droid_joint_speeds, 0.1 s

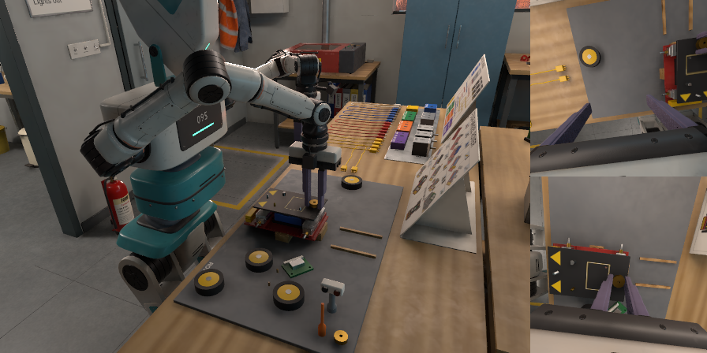R joints 126 -10 -130 79 -39 62 153, 447 56 115, 0 0 -100, 100 -4 0, 26. L joints 119 71 -100 126 107 -98 -125, 339 294 176, 0 0 -100, -1 -100 0, 128. Torso joints 369. Base. Camera 732 -789 658, -41 79 -46, 90 43 -5

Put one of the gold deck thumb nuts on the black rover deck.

[0.01, -0.01, -0.01, 0.00, 0.01, 0.00, 0.04, 0.68, 0.00, 0.00, 0.00, 0.00, 0.00, 0.00, 0.00, 0.00, 0.000, 0.000, 0.000, 0.00]
